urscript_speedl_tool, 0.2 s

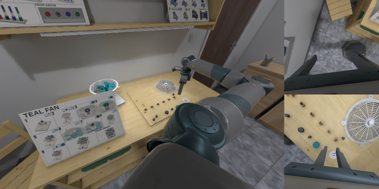R 318 496 628, 3 100 0, 40 -1 92, 38. L -570 220 -340, 0 100 0, 56 0 83, 128. Base. Head -56 40. Camera 606, 0 64 77, 100 0 0

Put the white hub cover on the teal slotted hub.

speedl(in_tool([-0.170, 0.062, 0.061, 0.03, 0.06, 0.00]), a=5) # right
rq_move(179) # right
speedl(in_tool([-0.002, 0.001, -0.001, 0.00, 0.00, 0.00]), a=5) # left
rq_move(0) # left
set_base([0.000, 0.000, 0.00])
set_head([0.00, 0.00])
